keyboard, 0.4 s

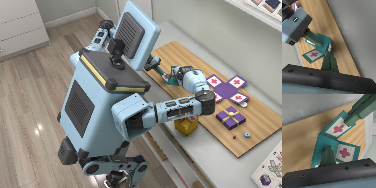R 114 1229 1373, -25 76 59, -30 -65 70, 0. L 30 1191 1394, 60 79 -12, -77 61 17, 0. Base. Camera 1267, -6 70 71, 100 8 0

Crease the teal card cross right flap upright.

L> z24
